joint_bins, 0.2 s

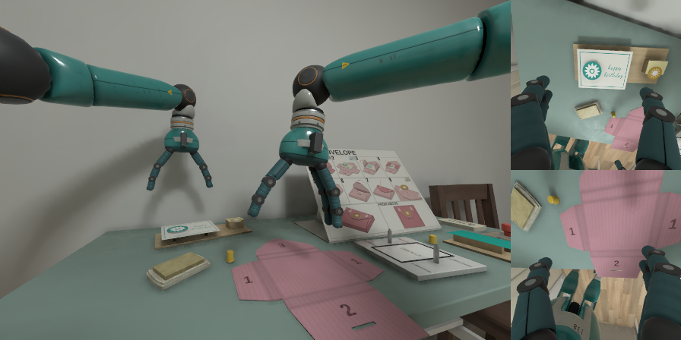R joints 118 44 -78 86 -72 85 -44, 504 -8 115, -13 13 -98, 36 -92 -17, 126, tips 0 -75 146, 12 74 147, -12 74 147. L joints 110 58 -63 58 -91 102 -28, 643 290 153, -1 0 -100, 60 -80 -1, 126, tips 0 75 145, 12 -74 147, -12 -74 147. Torso joints 392. Base. Head 9 0. Camera 186 14 190, 99 15 0, 15 -99 0

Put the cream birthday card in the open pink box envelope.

135 126 122 124 115 135 120 255 128 128 128 128 128 128 128 128 128 128 128 128 128 128 128 128 255 128 128 128 128 128 128 128 128 128 128 128 128 128 128 128
